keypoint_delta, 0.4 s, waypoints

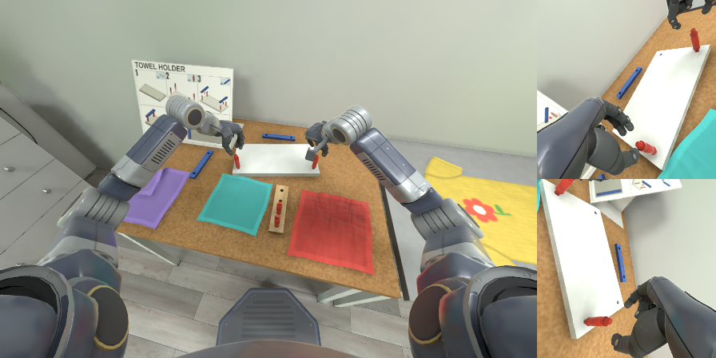R 177 441 484, 32 92 24, -56 -2 83, 28, tips 15 17 125, 15 77 126, 7 44 74, -10 40 66, -22 39 59. L -123 446 491, 2 100 3, -56 4 -83, 27, tips 15 -26 125, 23 -68 126, 6 -68 125, -10 -40 66, -22 -39 60. Base. Head 0 52. Camera 1373, 0 79 62, 100 0 0

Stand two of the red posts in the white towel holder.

R547482530417520453423519446t500500500i500500500m500500500r500500500l500500500 L498506499500501499505499506t500500500i500500500m500499500r500500500l500500500 B500500500
